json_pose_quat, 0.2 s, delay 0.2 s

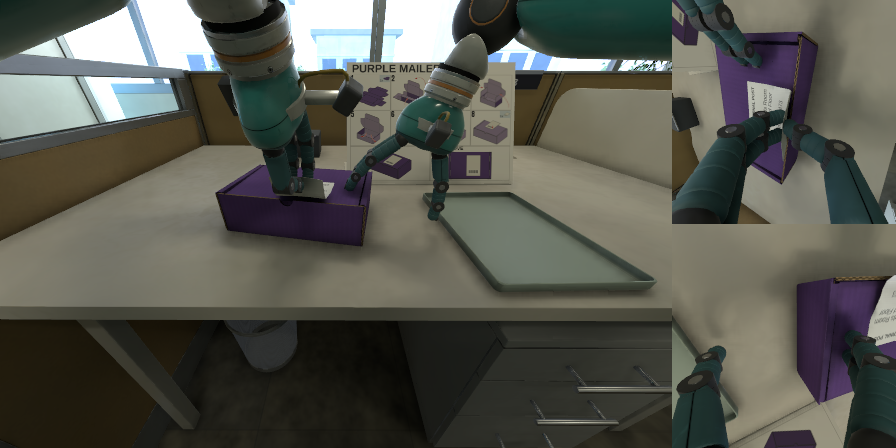R 534 -97 61, 6 30 -95, 18 93 31, 126, tips 0 -75 146, 12 74 146, -12 74 146. L 483 51 109, 49 -7 -87, -86 13 -49, 0, tips 0 6 145, 12 -5 147, -12 -6 146. Base. Head 0 32. Camera 190 0 222, 85 0 -53, 0 -100 0
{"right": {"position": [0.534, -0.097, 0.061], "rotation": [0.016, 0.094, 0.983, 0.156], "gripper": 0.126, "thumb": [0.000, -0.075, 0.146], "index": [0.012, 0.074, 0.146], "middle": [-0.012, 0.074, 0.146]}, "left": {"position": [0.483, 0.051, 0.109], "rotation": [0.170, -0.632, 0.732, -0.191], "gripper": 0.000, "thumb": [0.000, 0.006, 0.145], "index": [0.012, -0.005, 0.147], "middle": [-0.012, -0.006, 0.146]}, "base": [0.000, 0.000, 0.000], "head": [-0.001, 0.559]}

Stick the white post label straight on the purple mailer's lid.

{"right": {"position": [0.533, -0.098, 0.054], "rotation": [0.011, 0.096, 0.985, 0.140], "gripper": 0.117, "thumb": [0.000, -0.076, 0.145], "index": [0.012, 0.069, 0.148], "middle": [-0.012, 0.066, 0.149]}, "left": {"position": [0.486, 0.051, 0.116], "rotation": [0.169, -0.632, 0.732, -0.191], "thumb": [0.000, -0.016, 0.131], "index": [0.012, 0.015, 0.136], "middle": [-0.012, 0.011, 0.137]}}
